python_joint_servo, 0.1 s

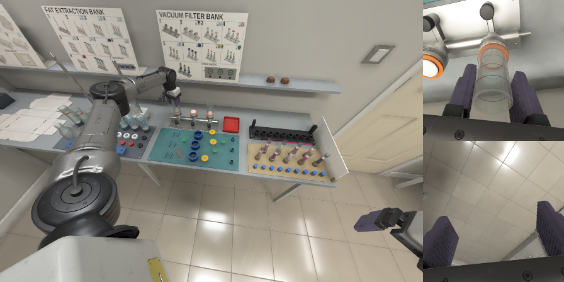R joints 105 37 -86 110 106 -98 74, 464 -138 1199, 0 0 -100, 0 -100 0, 94. L joints 67 78 -81 51 95 -76 0, 412 767 948, 1 0 -100, -45 89 0, 40. Torso joints 376. Head 55 54. Camera 201 60 1515, 33 48 -81, 82 -57 0
right.servo_j([1.831, 0.653, -1.500, 1.912, 1.844, -1.714, 1.285])
right.gripper.move(0.094)
left.servo_j([1.169, 1.356, -1.417, 0.896, 1.658, -1.326, -0.005])
left.gripper.move(0.040)
torso.move(0.376)
head.move(0.966, 0.949)

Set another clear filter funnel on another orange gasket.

left.servo_j([1.167, 1.354, -1.418, 0.894, 1.659, -1.324, -0.006])
left.gripper.move(0.053)
